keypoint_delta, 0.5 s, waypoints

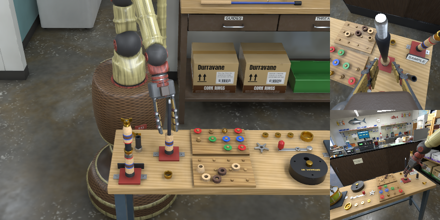R 12 1031 1303, 15 89 -42, -94 0 -34, 43. Base. Camera 1153, 0 59 81, 100 0 0

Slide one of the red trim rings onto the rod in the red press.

R518511555505501508509501499 B500500500
